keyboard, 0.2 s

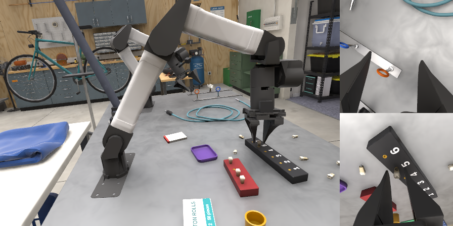R 227 285 540, -4 97 -23, 98 0 -18, 24. L 104 231 1085, 52 82 -24, -83 41 -39, 75. Camera 326, -3 32 95, 100 9 0

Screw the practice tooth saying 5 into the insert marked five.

R> a3 f2 w1 q19 x1
